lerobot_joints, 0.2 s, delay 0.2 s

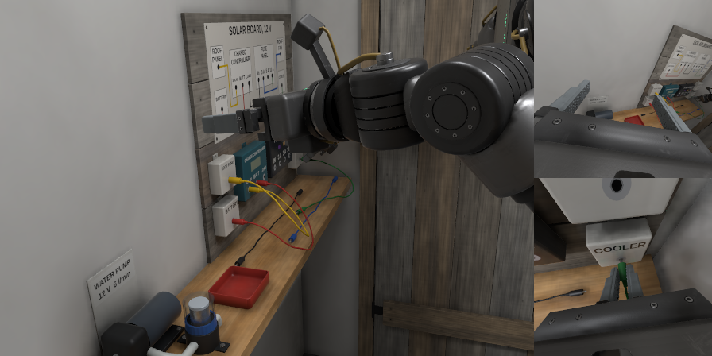R joints 33 47 -30 61 -29 -23 -130, 680 -569 99, 72 -10 -69, 1 -99 16, 14. L joints -15 50 52 136 -57 -2 -97, 449 430 447, 90 -41 -15, -41 -91 -1, 110. Torso joints 916. Base. Camera 210 959 553, 36 -88 -31, -93 -36 -6
{"right_j1.pos": 33.4, "right_j2.pos": 47.0, "right_j3.pos": -30.3, "right_j4.pos": 60.5, "right_j5.pos": -28.7, "right_j6.pos": -22.9, "right_j7.pos": -130.4, "right_grip.pos": 12, "left_j1.pos": -14.6, "left_j2.pos": 50.0, "left_j3.pos": 52.4, "left_j4.pos": 135.9, "left_j5.pos": -57.3, "left_j6.pos": -1.8, "left_j7.pos": -97.2, "left_grip.pos": 100, "t1.pos": 916.4, "forward.pos": 0.0, "left.pos": 0.0, "turn_left.pos": 0.0}

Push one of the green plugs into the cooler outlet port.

{"right_j1.pos": 38.1, "right_j2.pos": 44.1, "right_j3.pos": -32.3, "right_j4.pos": 53.2, "right_j5.pos": -28.3, "right_j6.pos": -21.3, "right_j7.pos": -133.5, "right_grip.pos": 0, "left_j1.pos": -14.1, "left_j2.pos": 50.3, "left_j3.pos": 51.4, "left_j4.pos": 135.4, "left_j5.pos": -57.1, "left_j6.pos": -2.2, "left_j7.pos": -97.4, "left_grip.pos": 100, "t1.pos": 916.3, "forward.pos": -0.1, "left.pos": 0.0, "turn_left.pos": 0.0}
